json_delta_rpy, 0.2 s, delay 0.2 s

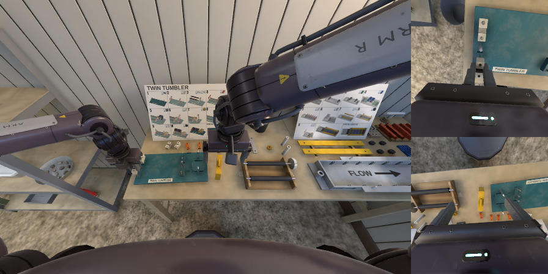R 370 -62 226, 0 0 -100, 0 100 0, 110. L 412 310 78, 0 0 -100, 5 -100 0, 15. Base. Head 0 50. Camera 132 2 626, 64 0 -77, 0 -100 0

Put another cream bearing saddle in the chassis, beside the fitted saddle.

{"left": {"position": {"x": -0.1, "y": -0.1, "z": -12.2}, "grip": 0.00}}
